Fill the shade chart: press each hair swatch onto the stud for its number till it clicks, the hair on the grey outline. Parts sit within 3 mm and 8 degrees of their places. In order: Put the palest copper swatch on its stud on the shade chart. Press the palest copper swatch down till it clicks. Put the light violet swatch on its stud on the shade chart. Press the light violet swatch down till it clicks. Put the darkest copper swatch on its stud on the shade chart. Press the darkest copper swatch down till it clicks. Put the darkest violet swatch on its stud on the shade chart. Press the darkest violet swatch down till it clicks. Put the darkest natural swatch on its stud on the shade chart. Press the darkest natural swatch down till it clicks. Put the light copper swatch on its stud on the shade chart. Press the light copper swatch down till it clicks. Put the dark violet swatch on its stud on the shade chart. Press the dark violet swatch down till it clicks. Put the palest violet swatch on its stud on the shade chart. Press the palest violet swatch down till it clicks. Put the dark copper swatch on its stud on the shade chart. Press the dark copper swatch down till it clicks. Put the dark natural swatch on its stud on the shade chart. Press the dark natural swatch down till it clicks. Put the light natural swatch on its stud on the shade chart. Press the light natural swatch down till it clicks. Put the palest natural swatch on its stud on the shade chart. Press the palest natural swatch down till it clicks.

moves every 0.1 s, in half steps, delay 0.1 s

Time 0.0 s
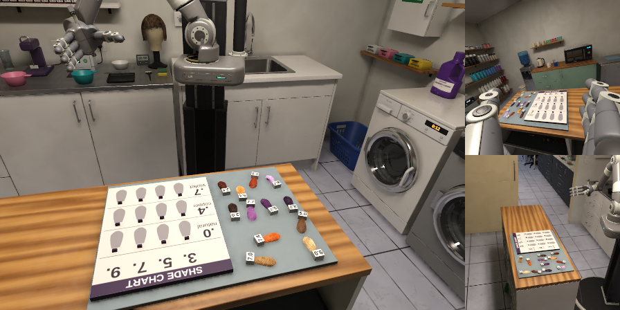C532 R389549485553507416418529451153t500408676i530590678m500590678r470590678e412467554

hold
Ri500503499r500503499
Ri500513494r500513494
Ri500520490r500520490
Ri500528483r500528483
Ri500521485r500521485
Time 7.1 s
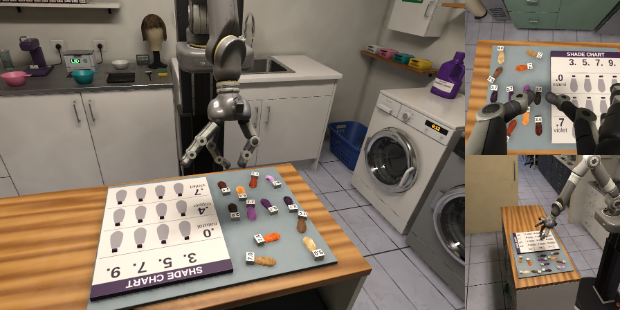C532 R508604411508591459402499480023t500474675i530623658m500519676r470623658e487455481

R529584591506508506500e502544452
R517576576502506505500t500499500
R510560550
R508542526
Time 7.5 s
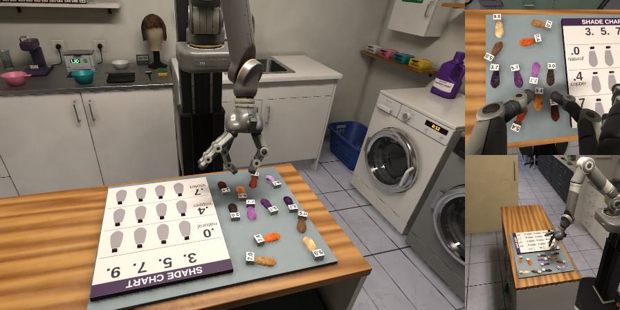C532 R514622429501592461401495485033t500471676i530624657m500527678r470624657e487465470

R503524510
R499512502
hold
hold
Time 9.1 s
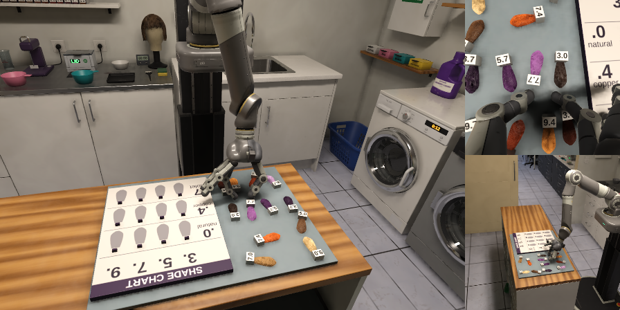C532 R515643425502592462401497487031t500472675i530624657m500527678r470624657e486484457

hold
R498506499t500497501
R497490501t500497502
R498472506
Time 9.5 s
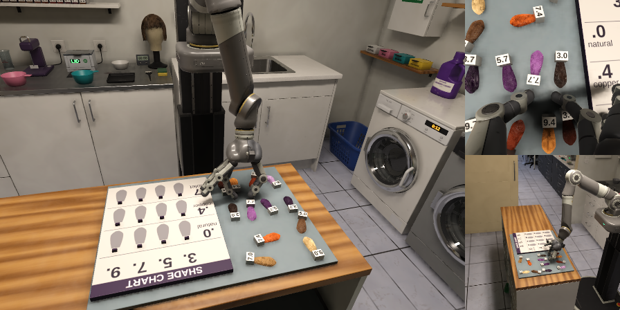C532 R514642425502593462401497487033t500471676i530624657m500527678r470624657e486483458

R496464522t500499501
R495468537497498501500t500501499
R497482527
hold
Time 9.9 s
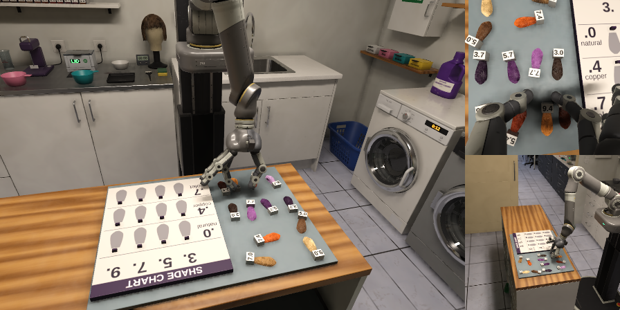C532 R514636431502592461401496486034t500470676i530624657m500527678r470624657e486478461

R500500500
hold
hold
R494500511
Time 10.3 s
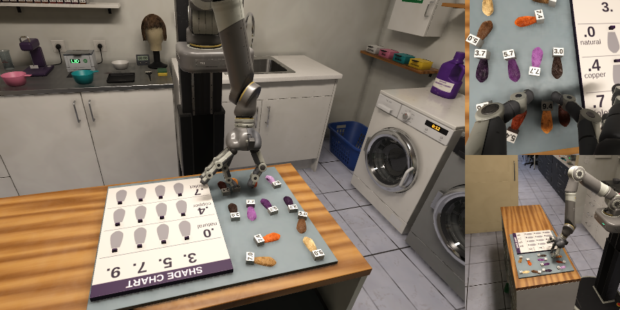C532 R514636431502592461401496486033t500471676i530624657m500527678r470624657e486477461

R489500524
R483500536498498499500
R478500543496492501500
R480502539494490500500
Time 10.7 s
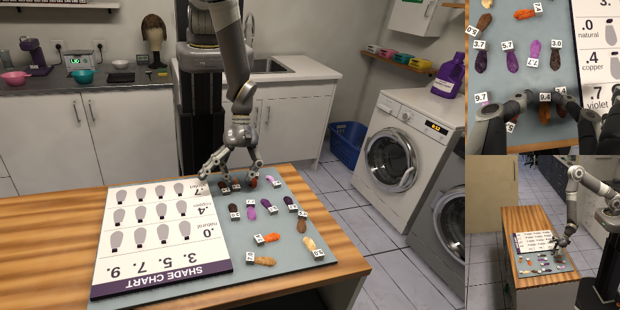C532 R510636438502592460401495484033t500471676i530624657m500527678r470624657e482477460

R487502531494490498500
R494500517
hold
R500500500
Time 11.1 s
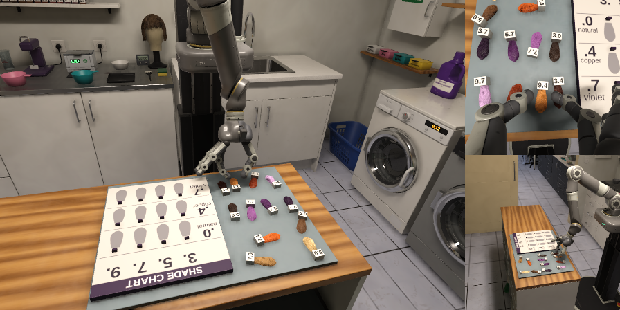C532 R508636442505590458402496479033t500471676i530624657m500527678r470624657e478479459

hold
hold
R508508484500504500500
R515518471500506500500
R513526475
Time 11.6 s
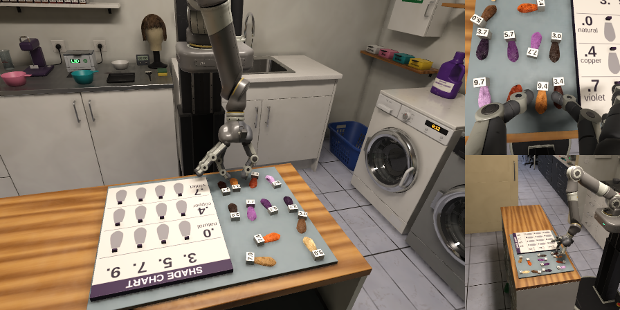C532 R509637440504590457402496481033t500471675i530624657m500527678r470624657e480481458

R507526486e499528485
R506516496
R508508501
R512504502
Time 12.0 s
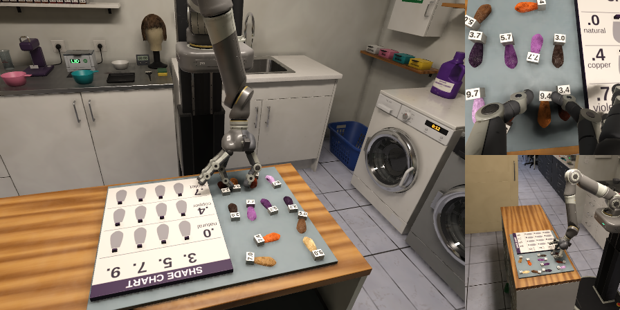C532 R511641437504591458402496482033t500471675i530624657m500527678r470624657e480485456

R514504503
R514504503m500497500
R512502502500498500500m500496500
R500502500500486500500
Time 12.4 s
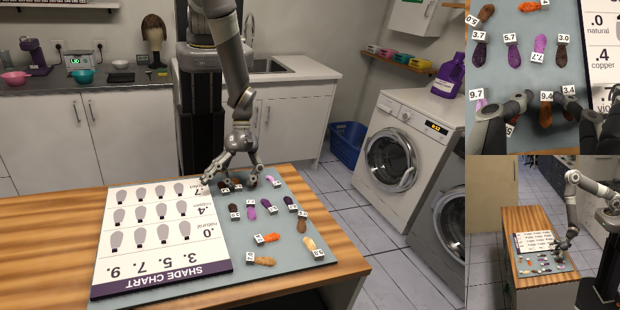C532 R514642438504590457402495482035t500471675i530624657m500528678r470624657e483485456

R485504499500476500500m500499500
R485510499501484498500
R494512498501494498500
R500512500t500500501
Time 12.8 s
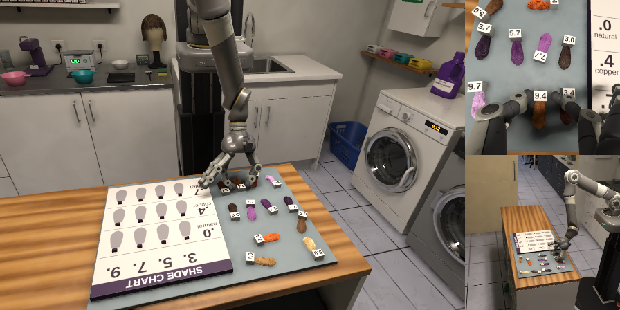C532 R512643437509590458405496470032t500471675i530624657m500526678r470624657e478486455

hold
hold
R496510499t500498502
Rt500502501m500496500
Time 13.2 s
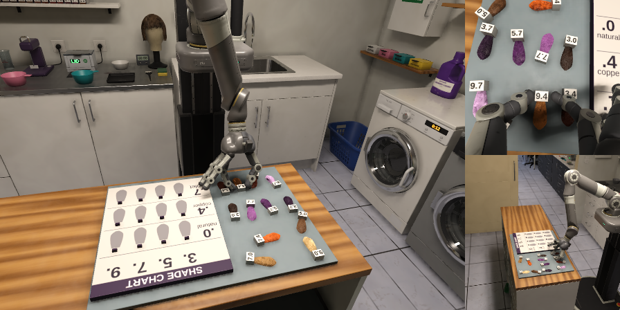C532 R513643437510590458405497470031t500472675i530624657m500526678r470624657e477487455

R498504499t500503501m500495500
R496500499t500504501m500495500
R496500499t500505500m500495500
R498498499t500506500m500495500
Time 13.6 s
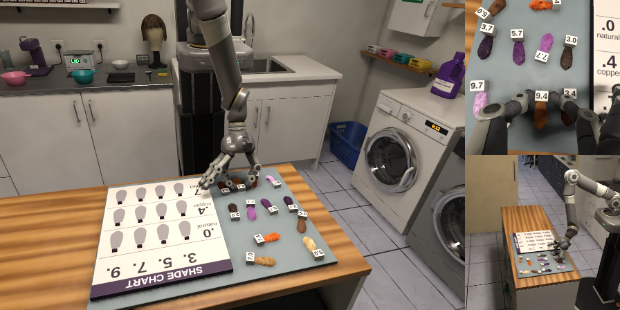C532 R512643437510590459405497470025t500474676i530624657m500522678r470624657e477486456

R498486499t500502499m500499499
R497468497t500504498i500498502m500493497r500498502
R481448489t500506497i500494505m500488495r500494505
R459438479t500504499i500493506m500493498r500493506
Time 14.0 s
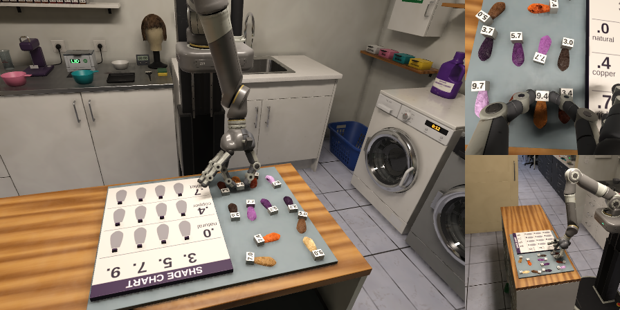C532 R512639437509590458405496470023t500475676i530624657m500521678r470624657e477482458

R436456465502502501500i500492506r500492506
R422482455t500504499i500492506m500492498r500492506
R417496453i500492506m500493498r500492506
R415498453i500492505r500492505
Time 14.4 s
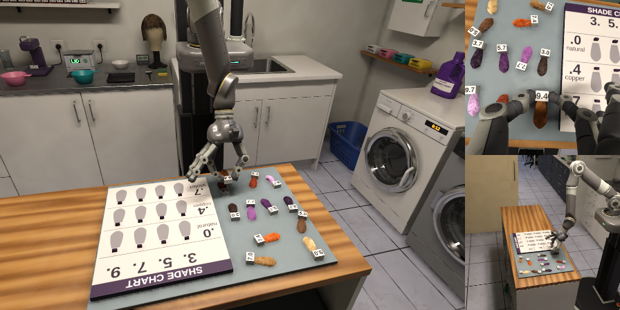C532 R497630429508591459404496471022t500475676i530614665m500521678r470614665e465472465

R415500453499502502500i500492505r500492505
R415500453i500492505r500492505
R415500453
R415500453
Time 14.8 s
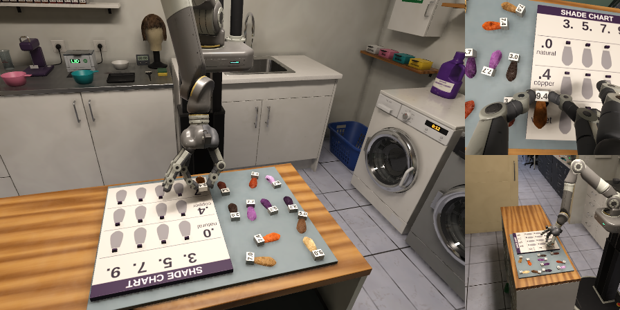C532 R478630418507591459404495471022t500475676i530604672m500521678r470604672e452472467

R414500455500502500500
R417500453
R417500453
R415498453
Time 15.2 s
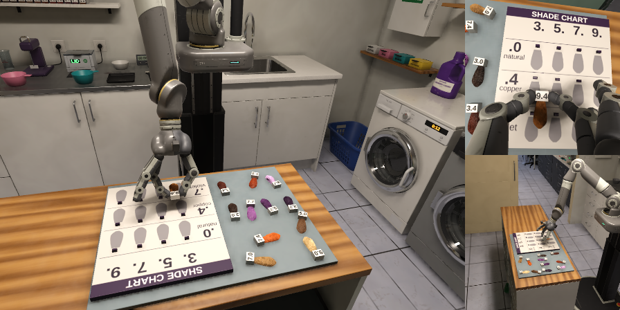C532 R459630407507591459404495472022t500475676i530602673m500521678r470602673e440475469

R417498453502502501500
R417500453
R417504453
R420508457499502502500
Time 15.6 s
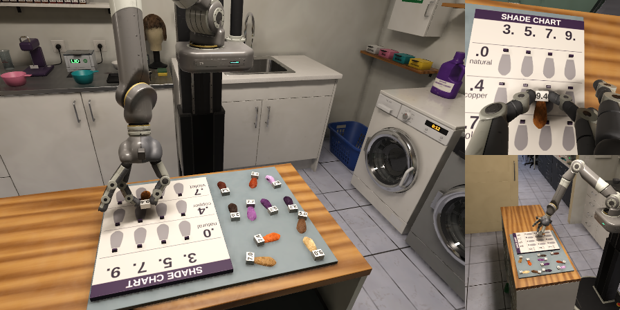C532 R440630397507591460404495473022t500475676i530602673m500521678r470602673e431481471

R434514464
R454518473
R477516488
R492510497
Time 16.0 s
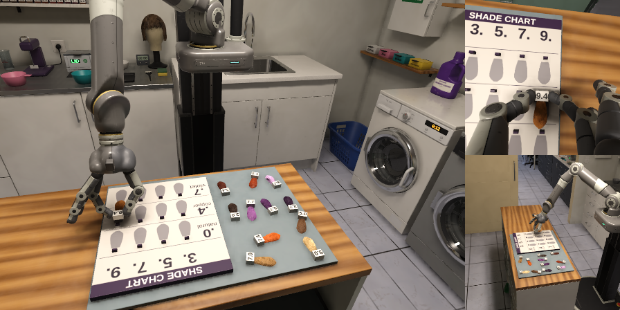C532 R427633390506592460404495473022t500475676i530602673m500521678r470602673e426486470

R500504500
hold
hold
hold
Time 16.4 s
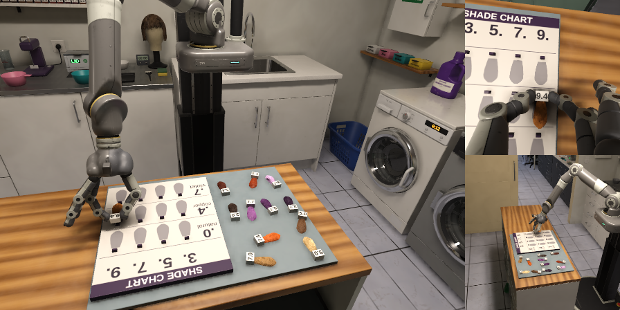C532 R426634389506591460404494474022t500475676i530602673m500521678r470602673e426487470

R500508500500498500500
R503516499502498501500
R503518499
R502516501
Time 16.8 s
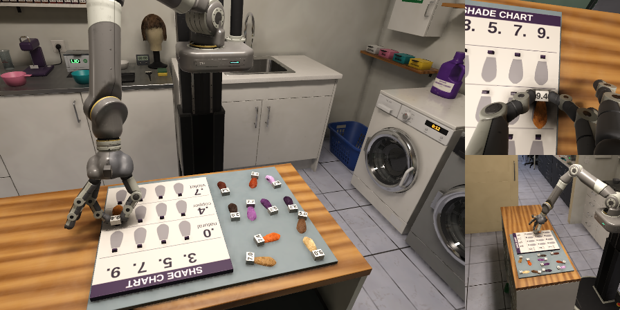C532 R426636389506592460404494473022t500475676i530602673m500521678r470602673e426489469

R501510503
R500504500
R500502500
hold
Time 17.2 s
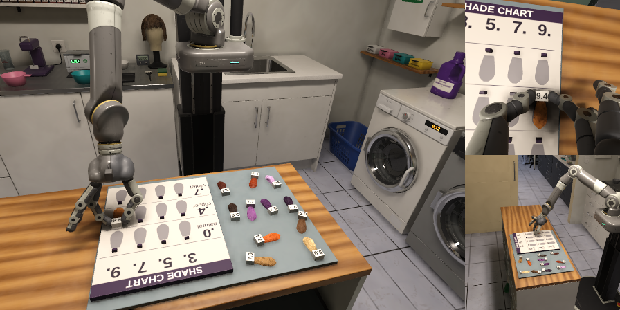C532 R427639389506592461404494473022t500475676i530602673m500521678r470602673e426491468

R500500500
hold
Rt500503499m500495498
Rt500501500m500498500
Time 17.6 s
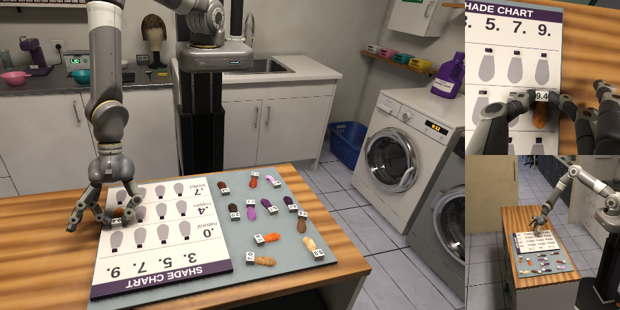C532 R427639389506592461404494473022t500475676i530602673m500521678r470602673e426491468

R500502500t500499500m500501500
Rt500498500m500502500
Rt500496500m500503500
Rt500496500m500504500
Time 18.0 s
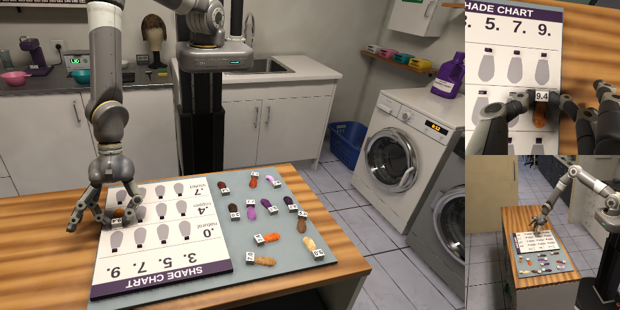C532 R427639389506592461404494473026t500474676i530602673m500522678r470602673e426491468

Rt500496500
R500494500
R500488500t500497500
R500480500t500500499i500509494m500501500r500509494
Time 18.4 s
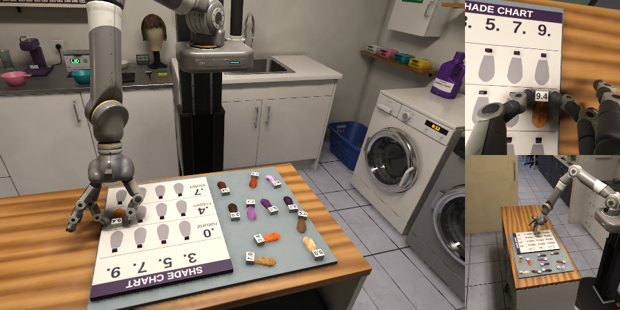C532 R427638389506592461404494473033t500470676i530602673m500526678r470602673e426491468

R498474499t500501500i500515490r500515490
R485478495i500516489r500516489
R469488491i500512491r500512491
R466498488i500508493r500508493
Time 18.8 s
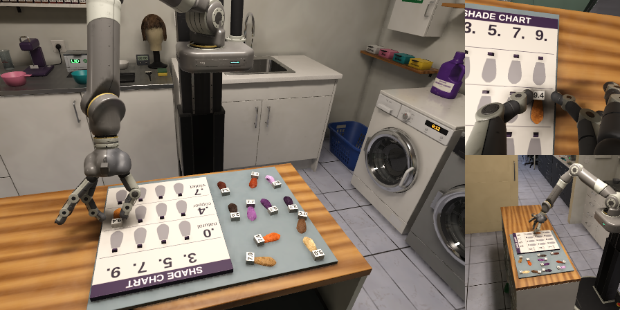C532 R423633388506592461404494473033t500470676i530619662m500527678r470619662e425488470

R472506490i500506495r500506495
R485516495
R496524499
R500526500
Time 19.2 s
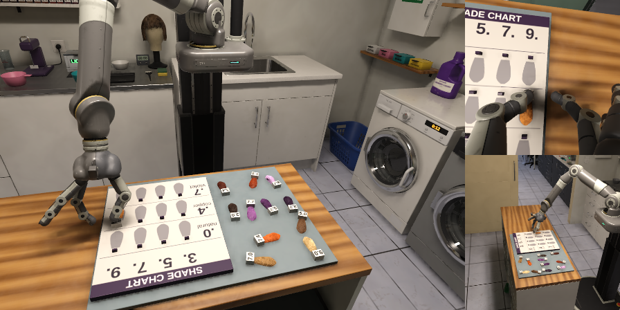C532 R420635387506592461404495472032t500472675i530625657m500527678r470625657e422491470

R498534499
R497534501
Rt500497502
R496530501501500504500t500496503
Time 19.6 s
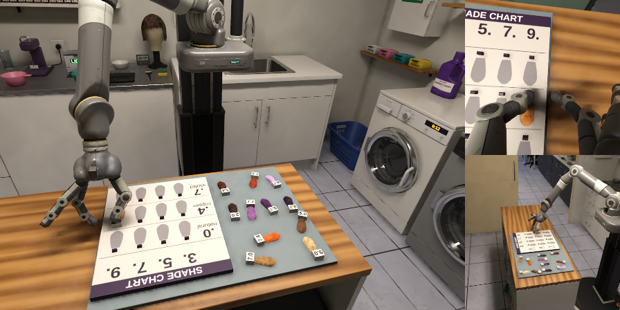C532 R420636387508591460404496472031t500473674i530625657m500527678r470625657e421492471

hold
R498526499t500496503
R498508499t500496503
R502486501500498506500t500496503
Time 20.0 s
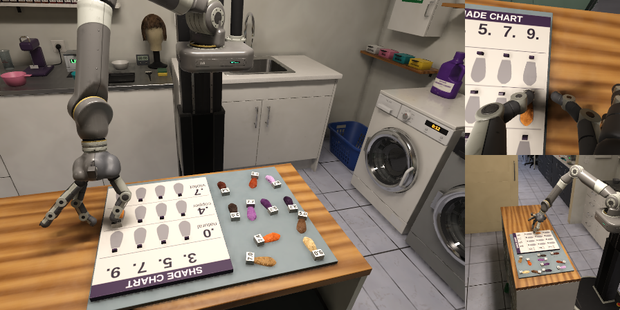C532 R419635387508592461404497472032t500472675i530625657m500527678r470625657e420492471

R516466503501480504500
R531452507501462504500t500499500
R548460513501450503500t500502499
R565474515504442501500
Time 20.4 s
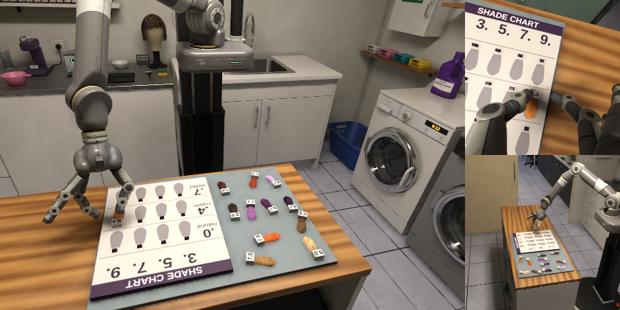C532 R426627389515592464414494449035t500469677i530625657m500527678r470625657e420487475

R573488515504440501500t500502499
R577496517503440503500
R577498517503440503500
R578498515502440501500
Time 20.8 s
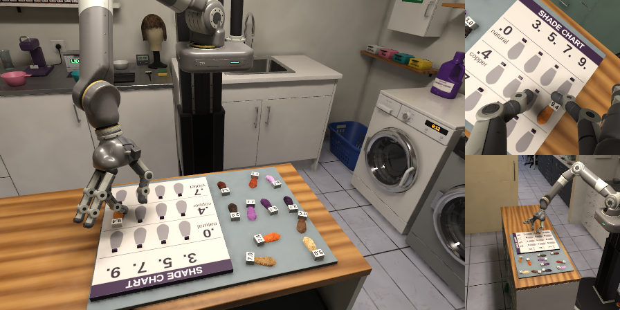C532 R443626393527593477447494415033t500471676i530625657m500527678r470625657e420487474

R575500516502440501500
R577502517503440503500
R579500516503440503500e519516477
R579500516501442503500
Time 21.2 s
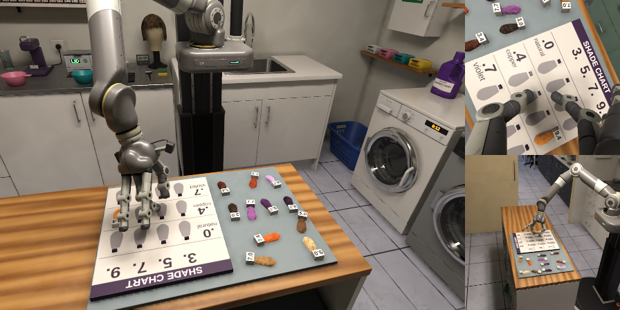C532 R461626396532594492492495400033t500471676i530625657m500527678r470625657e423491470

R577500517501442503500
R579500517501440503500
R579500516499440504500
R579500516499442504500
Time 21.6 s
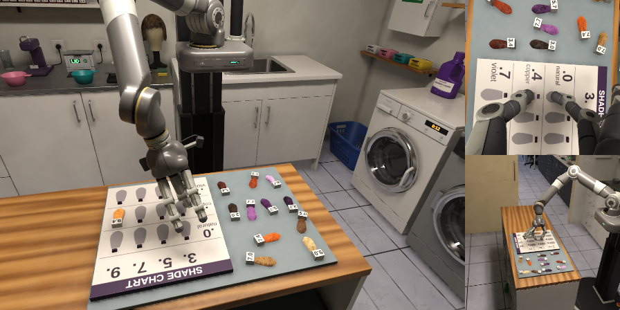C532 R478626401530595507538495408033t500471676i530625657m500527678r470625657e431493464

R579500517499442504500
R579500517499440502500
R579500517499440502500
R579500517497442503500
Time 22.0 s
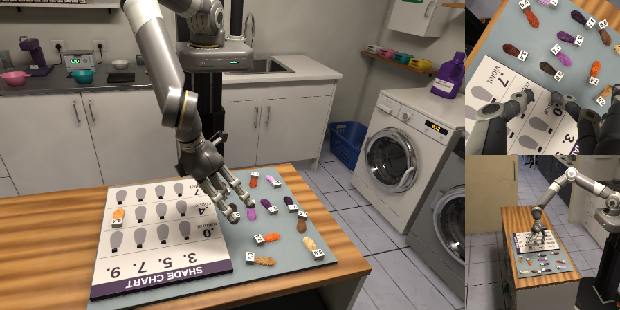C532 R496626405522596518576495435033t500471676i530625657m500527678r470625657e443495457

R581504518497442503500
R579508517497440501500e562520475
R575522516497440501500e559528477
R567532515497444501500e563532478
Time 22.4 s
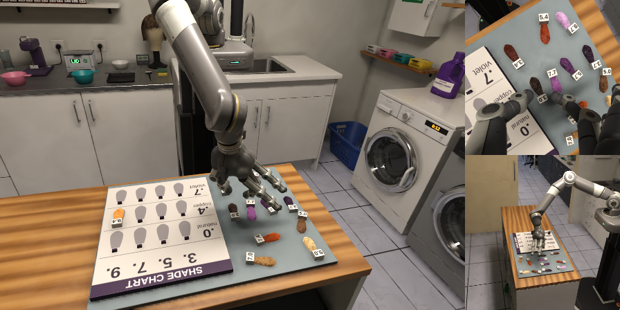C532 R513628409511596524597495476033t500471676i530625657m500527678r470625657e457499452

R553534512497452501500e555528483
R535530508497462501500e538526488
R518522504498478499500
R504512501498494499500
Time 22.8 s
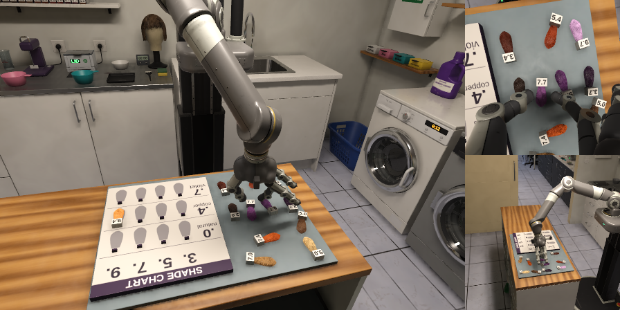C532 R521635411503597525600495505033t500471676i530625657m500527678r470625657e466505449

hold
hold
hold
hold
R498508516
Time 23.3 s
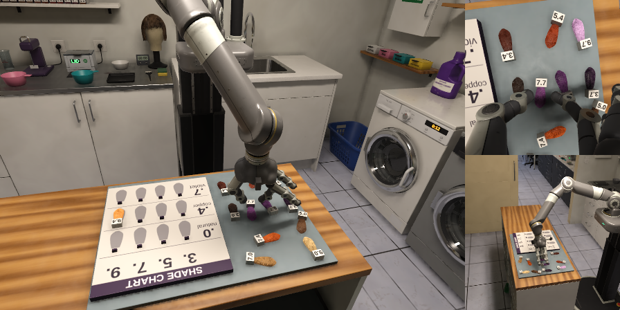C532 R521635411503597524600496505033t500471676i530625657m500527678r470625657e466505449

R495518532500502500500
R496528528
R498534516
R500528506
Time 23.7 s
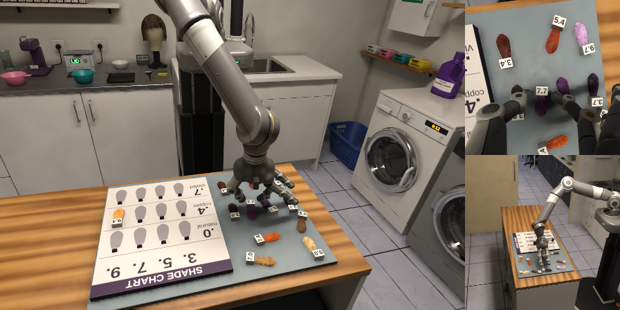C532 R520639416503597524600496504033t500471676i530625657m500527678r470625657e465505449

R501516503
hold
hold
R500502500t500505500m500495500
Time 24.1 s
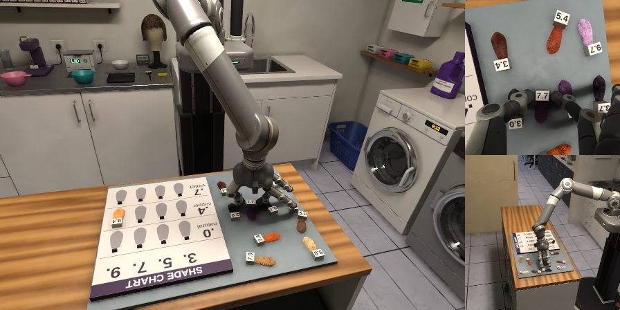C532 R520643416503597524600496504033t500471676i530625657m500527678r470625657e466508448

R500500500
R502498501t500505500m500495500
R502494501t500505500m500494500
R500482500t500501500m500498500
